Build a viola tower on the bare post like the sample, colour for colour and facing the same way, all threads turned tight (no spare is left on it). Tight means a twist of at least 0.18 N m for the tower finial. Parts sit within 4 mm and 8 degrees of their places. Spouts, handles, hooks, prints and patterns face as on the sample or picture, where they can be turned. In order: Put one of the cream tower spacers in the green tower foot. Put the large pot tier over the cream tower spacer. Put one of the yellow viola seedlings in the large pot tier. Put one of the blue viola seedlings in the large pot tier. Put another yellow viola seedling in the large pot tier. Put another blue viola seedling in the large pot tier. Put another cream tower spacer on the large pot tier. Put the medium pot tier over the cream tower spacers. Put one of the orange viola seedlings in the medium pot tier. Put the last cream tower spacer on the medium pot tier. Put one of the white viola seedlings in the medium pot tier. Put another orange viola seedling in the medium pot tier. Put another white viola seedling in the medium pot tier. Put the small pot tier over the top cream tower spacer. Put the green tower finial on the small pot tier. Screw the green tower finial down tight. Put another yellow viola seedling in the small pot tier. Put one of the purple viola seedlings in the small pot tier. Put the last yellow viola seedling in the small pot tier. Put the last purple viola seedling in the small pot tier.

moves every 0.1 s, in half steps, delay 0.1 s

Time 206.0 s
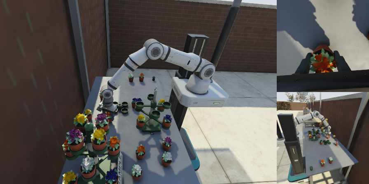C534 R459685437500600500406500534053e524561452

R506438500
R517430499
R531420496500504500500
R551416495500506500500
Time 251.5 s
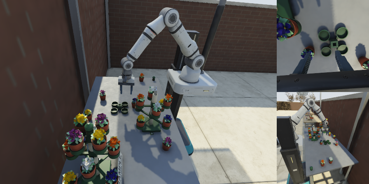C534 R484656471500600500400500497060e542527490

R448580518500494500500
R458564513500496500500
R469548510
R485526505500498503500
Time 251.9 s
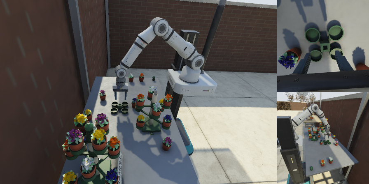C534 R475669474500600500400500494060e533538490

hold
hold
R500498500
hold
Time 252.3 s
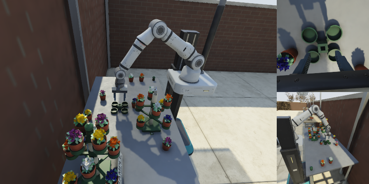C534 R474671475499600500400499493060e531540490

R500506500
R500516500
R500530500
R499540499
R500546500
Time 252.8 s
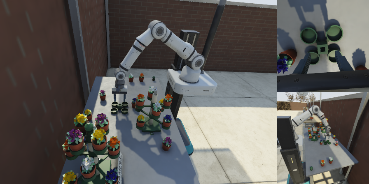C534 R474674475499600500400499493060e530542490

R500546500
R501540501
R500530500
R500518500500500500460
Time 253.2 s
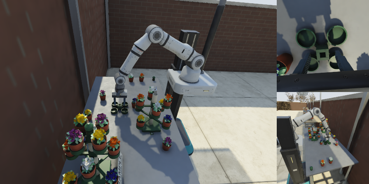C534 R474683475500600500400500493060e527549489

R500510500500500500460
R500506500500500500460
R500502500500500500460
R500500500500500500460
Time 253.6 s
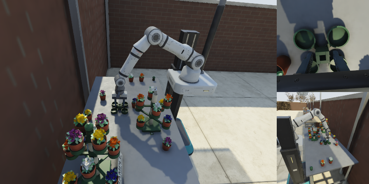C534 R474686475499600500400499493046e526551488

R500500500500500500464
R500500500
hold
hold
R500480500
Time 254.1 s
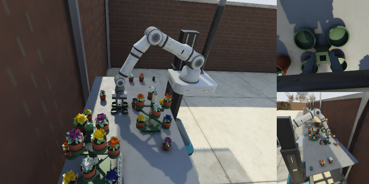C534 R474686474500600500400500493032e526551488

R501458499
R501430496
R504414493
R508398485
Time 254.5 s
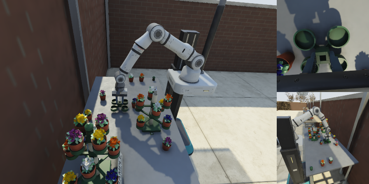C534 R474676474499600500400499493032e528546489

R512392478
R516388471
R518390468
R518390468
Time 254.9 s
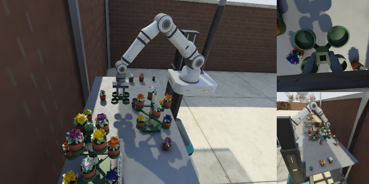C534 R477652469499600500400499493032e541528489

R521392468
R525394466
R530394465
R534396463
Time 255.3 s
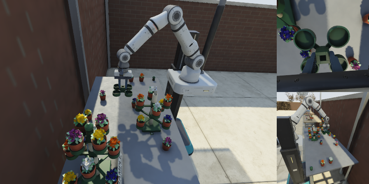C534 R482631462499600500400499493032e553518489

R538398461
R546402461
R553406459500498500500
R565416459
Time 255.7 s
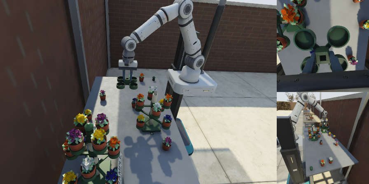C534 R490613455499600500400499493032e562511490

R575426457
R586440457
R591454456
R596474452
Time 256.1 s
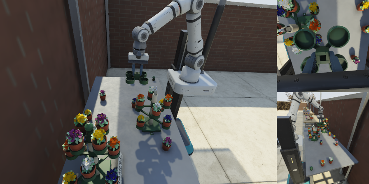C534 R508598446499600500400499493032e580502492

R595490449
R590506449
R582514455
R566514466
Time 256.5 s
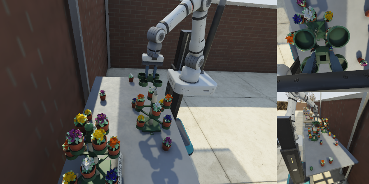C534 R524598437499600500400499492032e588500492

R551510476
R529504489
R510502495499500499500
hold
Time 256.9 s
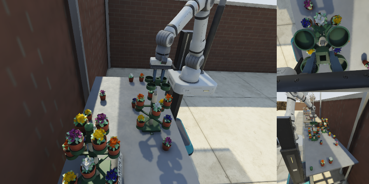C534 R533600433499600500400499492032e592499492

hold
R500498500
hold
R500500500
R500512500
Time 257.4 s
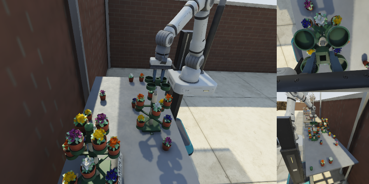C534 R533600433500600500400499492032e591499492

R501524501
R501530501
R500530500
R500530500
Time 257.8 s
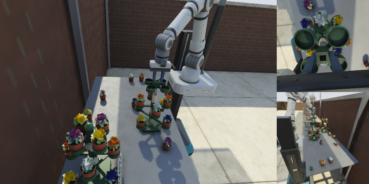C534 R533605433500600500400500492032e590499491

R500532500
R500532500
R500532500
R500530500
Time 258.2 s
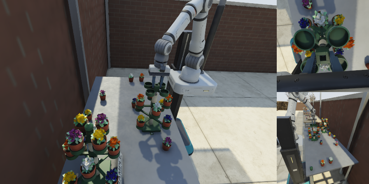C534 R533611433500600500400500492032e588501488

R500528500
R500520500
R500516500500500500514
hold
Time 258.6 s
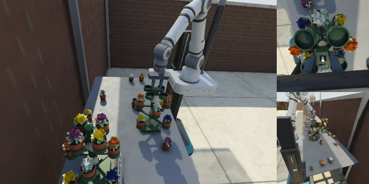C534 R533616433500600500400500492032e586502486

hold
hold
hold
hold
R500480500
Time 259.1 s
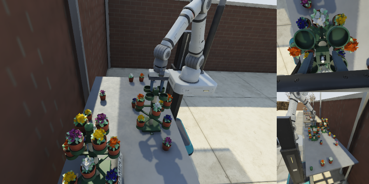C534 R533617433500600500400500492046e585502486

R501458501
R501440501
R500436506
R499448518
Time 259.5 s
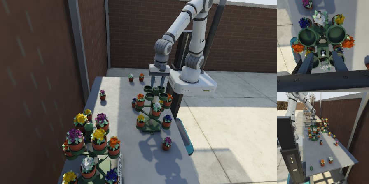C534 R533609433499600500400499492046e588500488

R500466538500500500514
R503490565
R504504588503500500500
R505518605506502500500
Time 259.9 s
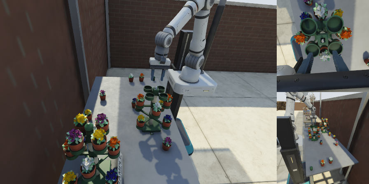C534 R533603443499600499400499492052e593498495

R505528610508504500500
R505536613511506499500
R504538614513506501500
R504542614516508501500
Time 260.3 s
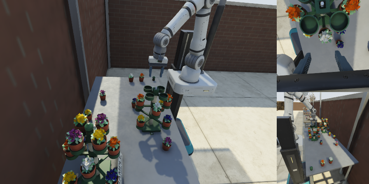C534 R534609465500600505400500495060e597496502

R505544613517508502500
R504546612518508501500
R504546612520510499500
R502548613523512499500
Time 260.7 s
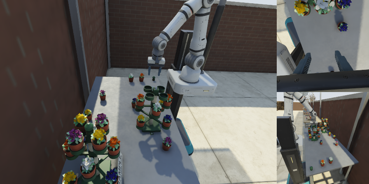C534 R535618487500599516400500501060e597496506

R504550612523512499500
R502552610523512499500
R505552610524512498500
R505554610527512497500
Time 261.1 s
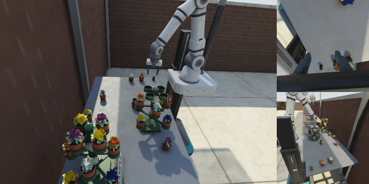C534 R535628509503595530400500509060e589497506

R505554610527512497500
R506554609524512498500
R506554609522512496500
R508554607522512496500
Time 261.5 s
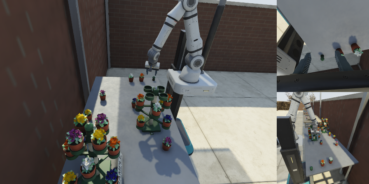C534 R537639531508589544402500518060e574502508

R508554607524512495500
R510552607522512496500
R512552608520510496500
R515550608518510495500
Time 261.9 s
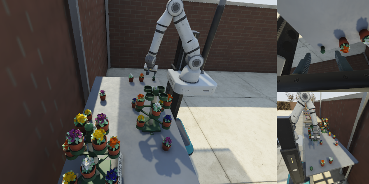C534 R538649553515582556403500526060e557511516

R516550607517508496500
R522550607517508496500
R529550605514506497500
R533550603514506497500
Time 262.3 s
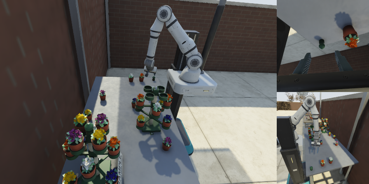C534 R543660577522574564405501532060e543525535

R536550600510504498500
R538548592
R538544580503500500500
R531536564
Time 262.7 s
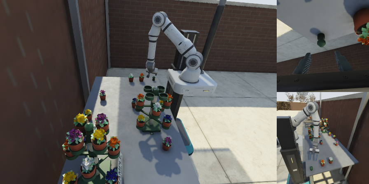C534 R550669593524571566406500534060e541533549

R523528546
R514516526
hold
hold
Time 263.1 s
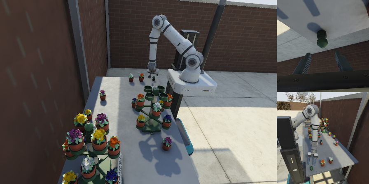C534 R554674602524571566406500534060e543539560

hold
hold
R502510504
R503522508
R505534513
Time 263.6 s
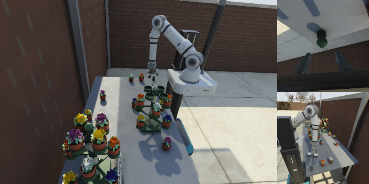C534 R554674602524571567406500534060e543540560

R506540514
R505542515
R505540515
R505532513
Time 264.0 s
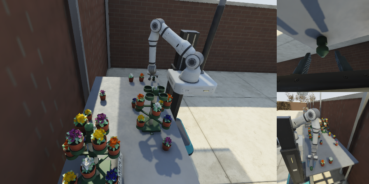C534 R555682605524571566406500534060e541548565

R505524510500500500460
R502514504500500500460
R500506503500500500460
R500502500500500500460
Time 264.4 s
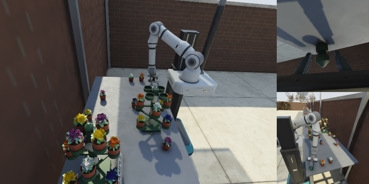C534 R556687607524571567406500534048e540553569

R500502500500500500460
R500500500500500500465
hold
hold
